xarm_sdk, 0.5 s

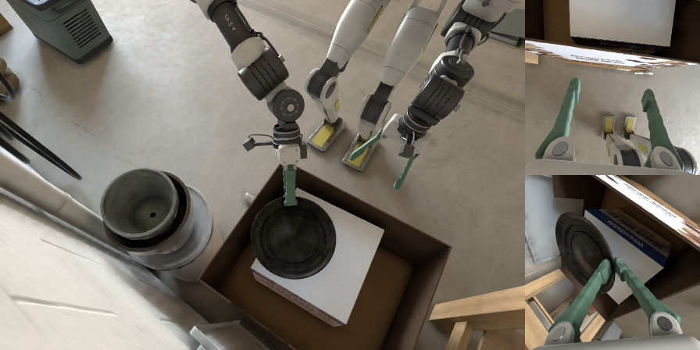R 650 78 589, 45 38 -81, -60 -54 -59, 7. L 434 220 574, 31 -13 -94, -2 -99 13, 124. Camera 928 238 1311, -36 -32 -88, -59 81 -5
right.set_servo_cartesian([649.6, 78.3, 589.3, -144.0, -0.8, -48.4])
right.set_gripper_position(47)
left.set_servo_cartesian([434.3, 220.4, 573.6, 172.0, -18.2, 1.3])
left.set_gripper_position(850)

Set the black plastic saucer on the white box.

right.set_servo_cartesian([625.3, 129.8, 546.6, -143.7, 0.0, -45.2])
right.set_gripper_position(0)
